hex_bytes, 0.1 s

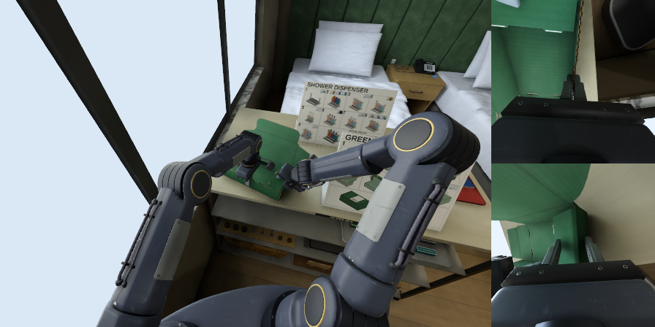R 160 667 523, -15 84 52, 78 42 -46, 47. L 13 688 532, 0 100 0, -52 0 -86, 3. Base. Head -12 47. Camera 726, 0 73 68, 100 0 0

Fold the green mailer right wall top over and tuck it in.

8008068197B78557DA93E800800800800800800FFF800800800800800
